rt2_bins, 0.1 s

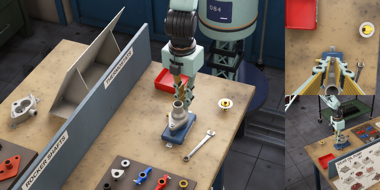R 821 113 96, 0 0 -100, 13 99 0, 12. Camera 1946 617 1296, -63 -38 -68, -44 89 -9

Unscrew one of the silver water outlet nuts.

0 128 128 128 128 128 159 245
